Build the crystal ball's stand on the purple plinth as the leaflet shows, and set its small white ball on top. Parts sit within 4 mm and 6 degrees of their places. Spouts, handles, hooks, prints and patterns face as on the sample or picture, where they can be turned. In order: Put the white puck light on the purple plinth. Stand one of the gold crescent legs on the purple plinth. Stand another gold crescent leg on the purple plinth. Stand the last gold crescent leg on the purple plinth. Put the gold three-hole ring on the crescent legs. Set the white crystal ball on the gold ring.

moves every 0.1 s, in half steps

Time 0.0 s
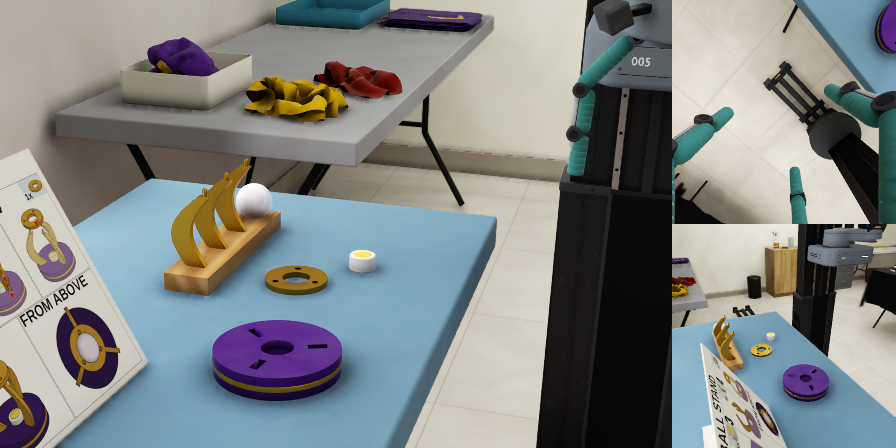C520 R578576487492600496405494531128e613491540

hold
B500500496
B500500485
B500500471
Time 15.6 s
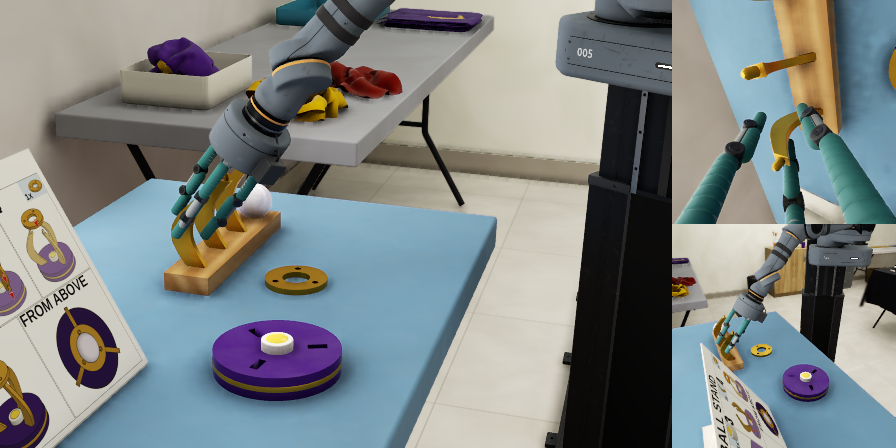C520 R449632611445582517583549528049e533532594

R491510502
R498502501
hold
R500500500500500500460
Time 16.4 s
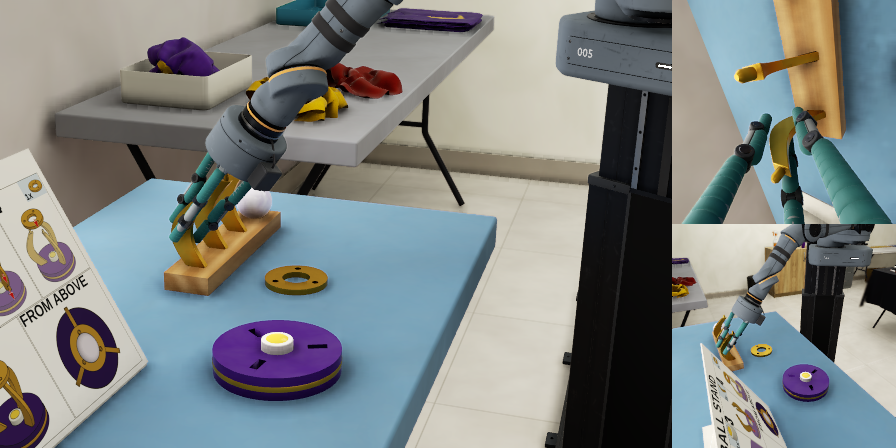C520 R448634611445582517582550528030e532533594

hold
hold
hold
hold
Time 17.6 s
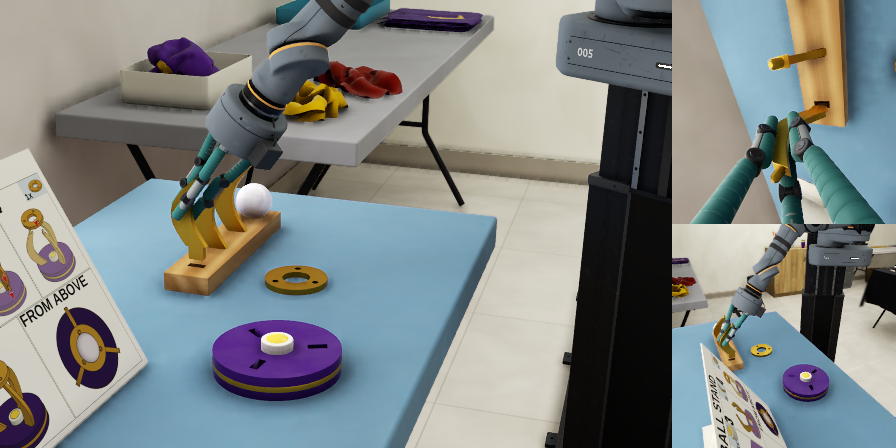C520 R448626610445582516582550529017e533525594

R516482455500478500500
R521488436500470500500
R525488425500464500500
R527492421499462498500
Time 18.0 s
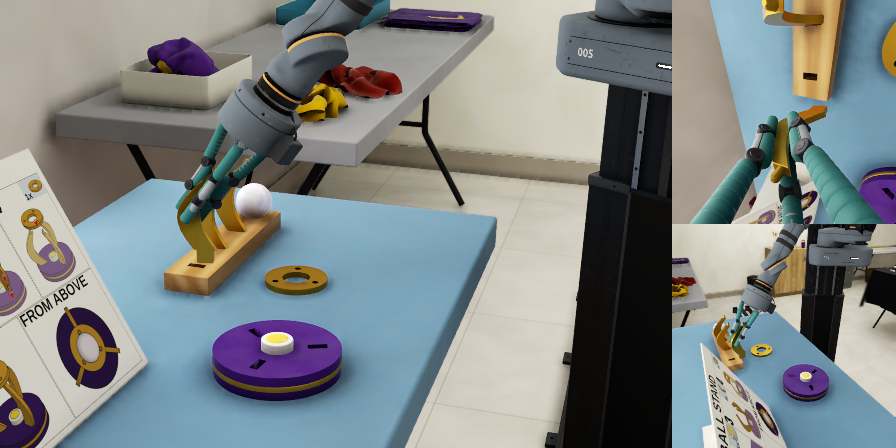C520 R453622595442582502572550548017e536519592

R527494421499462498500
R527494421499462498500
R527494421499462498500
R527496421498462501500
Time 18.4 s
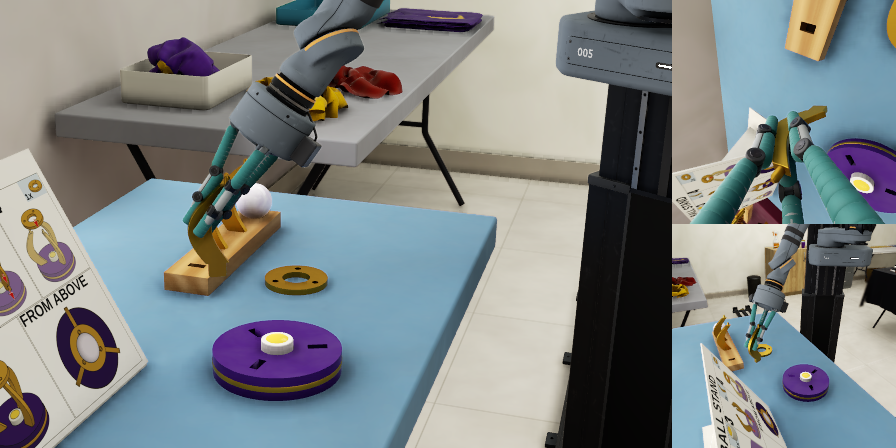C520 R459621578445582485556550566017e536513588

R528498422498462501500
R527496421499462498500
R527498421499462498500
R528502422499462498500
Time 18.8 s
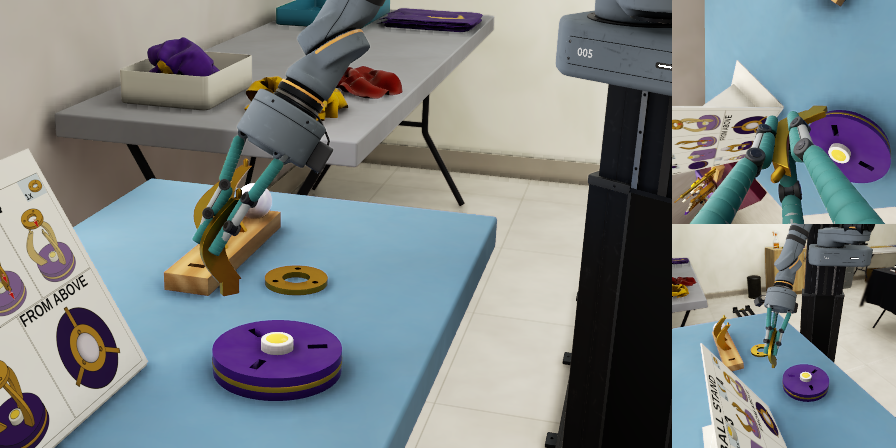C520 R465620560451582469535550579017e535511585

R528500422500462500500
R528500422498462501500
R528502422497462500500
R528506422499462498500
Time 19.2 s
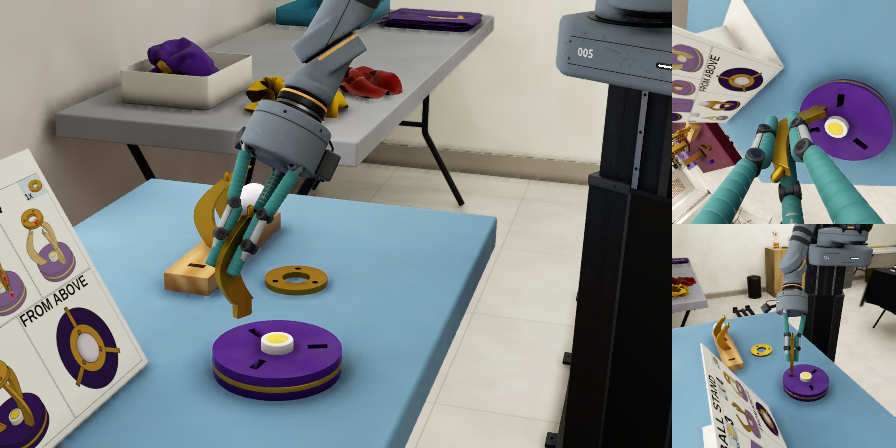C520 R471620543462582456510551586017e532510580

R529508424499462498500
R527512428498464501500
R524516436498468501500
R517518456500476500500
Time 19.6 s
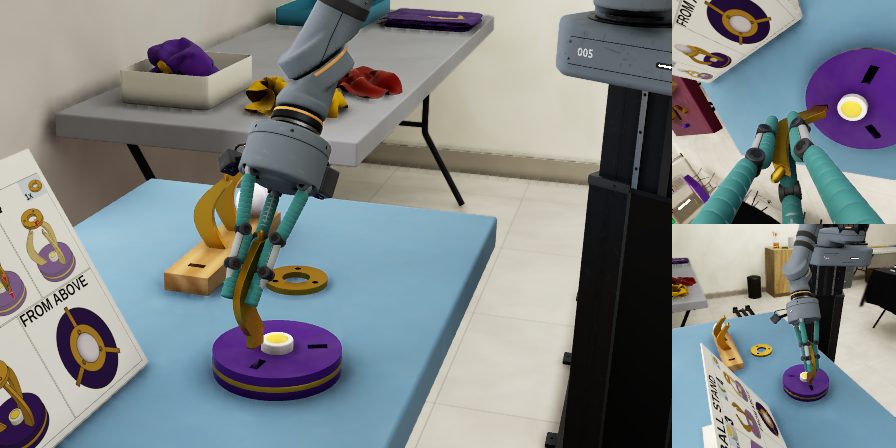C520 R477624528475582448488551585017e528513574

R507516479500486500500
R504508492497494500500
R502502496
R500500500500500500500
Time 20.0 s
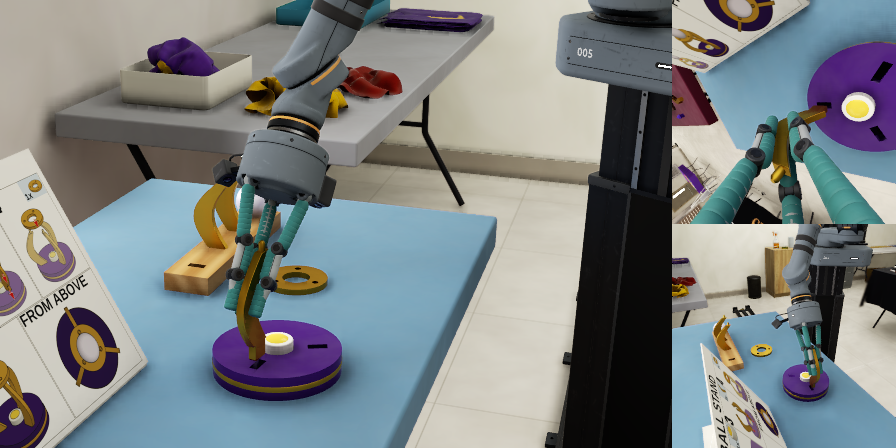C520 R478625526477581446484552584017e526516573

hold
hold
R500504503501500502500
R502508503502500503500
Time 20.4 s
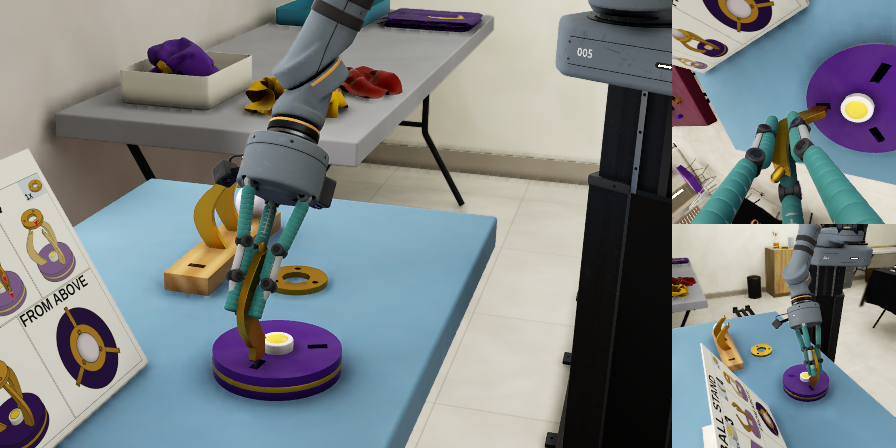C520 R478626527477581447484551585017e526516573

R501510502
R500512500
R498514501
R500514500
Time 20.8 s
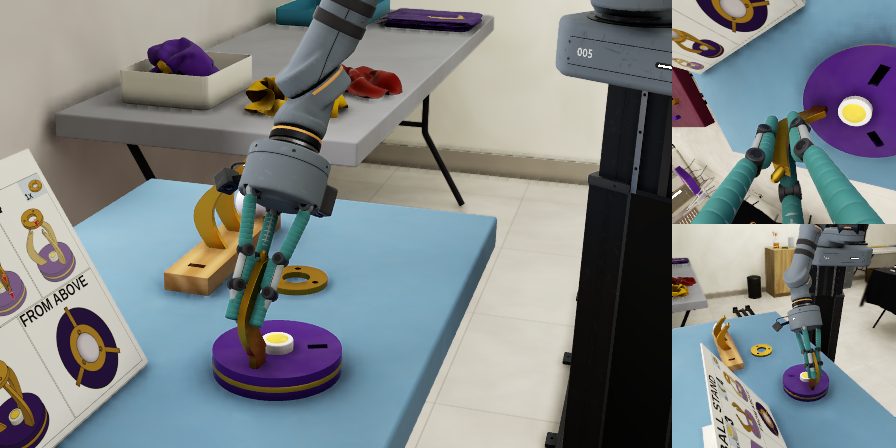C520 R478629527477582447484551585017e526518573

R500516500
R500520500
R499526498
R499528498
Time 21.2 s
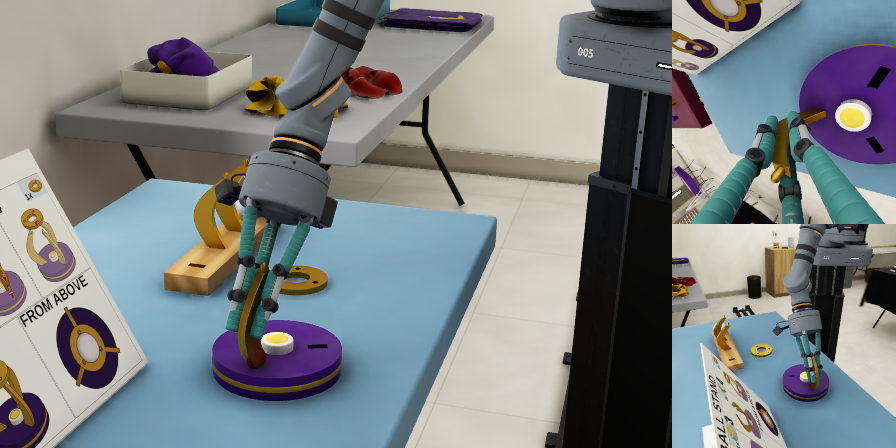C520 R478633527477582447484550585017e526521573

R499522498
R498516497
hold
hold
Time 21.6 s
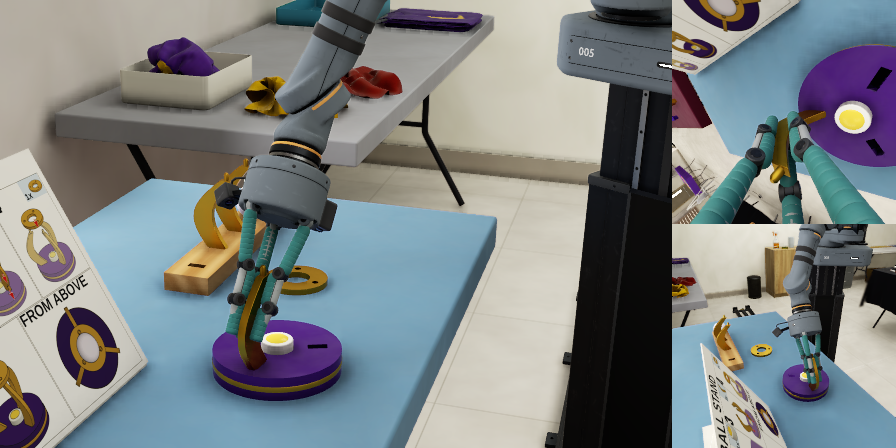C520 R478633527477581447483551585017e525523573

R499510498
R500504500
hold
hold
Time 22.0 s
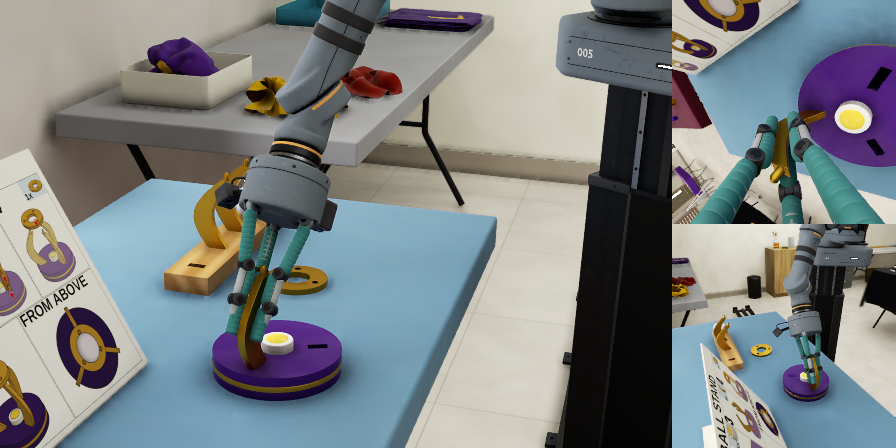C520 R478633526476581447484551585017e526522573

R500502500500500500511
hold
hold
hold
